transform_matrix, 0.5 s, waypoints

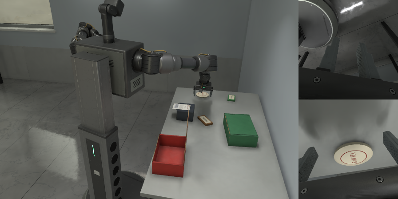R 676 -346 53, 35 13 -93, -35 93 0, 110. L 400 246 152, 0 -10 -99, 95 -32 3, 30. Base. Camera -1044 -930 935, 76 47 -46, 52 -85 -2
right matrix: -0.867 -0.355 0.351 0.676 -0.329 0.935 0.134 -0.346 -0.376 0.001 -0.927 0.053; gripper: 0.110
left matrix: 0.325 0.946 0.002 0.400 0.941 -0.324 -0.102 0.246 -0.095 0.035 -0.995 0.152; gripper: 0.030
base: 0.000 0.000 0.000

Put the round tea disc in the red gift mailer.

right matrix: -0.915 -0.060 0.398 0.751 -0.055 0.998 0.024 -0.319 -0.399 0.000 -0.917 0.065
left matrix: 0.325 0.946 0.001 0.400 0.941 -0.324 -0.102 0.246 -0.096 0.035 -0.995 0.152
